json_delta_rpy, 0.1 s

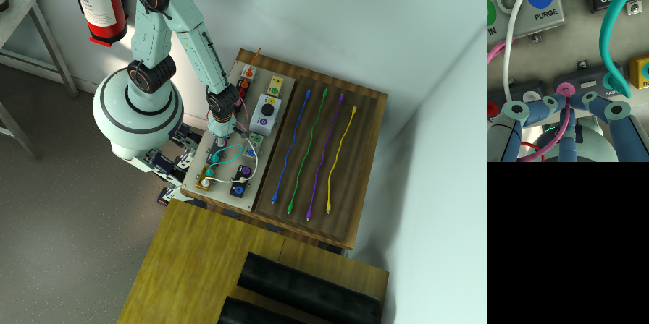R 236 -86 860, 1 0 -100, -71 -70 -1, 7, tips 0 -11 146, 10 6 146, -10 5 146. Base. Camera 436 -778 2196, -7 43 -90, 95 31 8

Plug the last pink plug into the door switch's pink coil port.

{"arm": {"position": {"x": -0.3, "y": 0.7, "z": 0.1}, "grip": 0.07, "thumb": {"thumb_x": 0.0, "thumb_y": 5.7, "thumb_z": -3.8}, "index": {"index_x": -6.4, "index_y": -3.7, "index_z": -5.5}, "middle": {"middle_x": 6.3, "middle_y": -3.2, "middle_z": -5.5}}}
